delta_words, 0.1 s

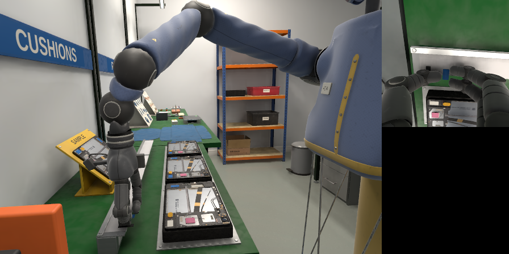R -159 316 536, 2 100 0, -8 0 100, 15, tips 0 -19 159, 15 18 160, -15 18 160. Base. Camera 1163, -1 18 98, 100 3 0

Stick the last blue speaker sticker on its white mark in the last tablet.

R down 2 tipaway 0 close 6t500505500i500497500m500496500 B500500500
